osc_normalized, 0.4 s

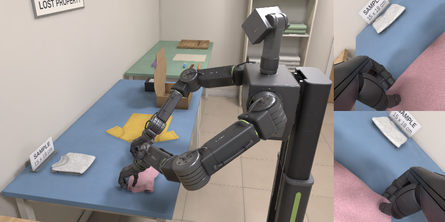R 602 -56 16, 0 0 -100, 100 -1 0, 7, tips 13 28 104, 17 46 106, 4 49 105, -11 47 103, -23 49 92. L 580 154 18, 0 0 -100, -100 2 0, 18, tips 13 -24 104, 18 -54 105, 3 -55 105, -10 -52 102, -24 -54 92. Base. Camera 247 1091 821, 16 -89 -42, -98 -17 -1

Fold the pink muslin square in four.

[0.000, 0.000, 0.000, 0.000, 0.000, 0.000, 1.00, 0.001, 0.036, 0.001, 0.000, -0.030, -0.010, 0.000, -0.039, 0.001, 0.000, -0.041, -0.005, -0.002, -0.042, 0.001, 0.000, 0.000, 0.000, 0.000, 0.000, 0.000, 0.83, -0.002, -0.027, 0.000, 0.000, 0.031, 0.001, 0.000, 0.031, 0.000, 0.000, 0.039, 0.001, 0.002, 0.048, 0.000, 0.000, 0.000, 0.000]
